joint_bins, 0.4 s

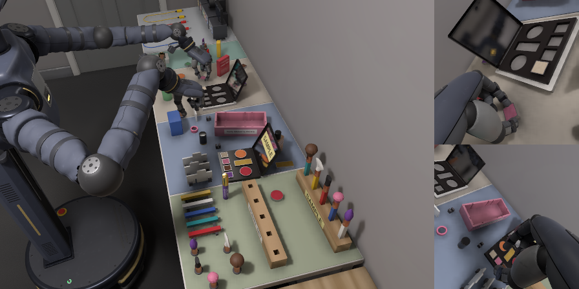R joints 88 62 -73 116 71 -78 45, 531 -240 1039, 0 0 -100, 99 17 0, 16, tips 15 25 124, 15 69 126, 7 44 74, -10 40 66, -22 40 59. L joints 66 27 -59 50 81 -56 -33, 721 198 839, 2 -2 -100, -72 69 -3, 9, tips 15 -30 124, 16 -64 125, 6 -44 69, -10 -40 61, -21 -40 55. Torso joints 652. Base. Camera 309 -1076 1735, 24 67 -70, 93 -37 -4

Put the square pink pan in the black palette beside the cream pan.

128 128 128 128 128 128 128 43 128 128 128 128 128 128 128 128 128 128 128 128 128 128 128 137 138 119 170 92 122 212 0 128 128 128 128 128 128 128 128 126 128 128 127 128 127 126 128 128 128 128
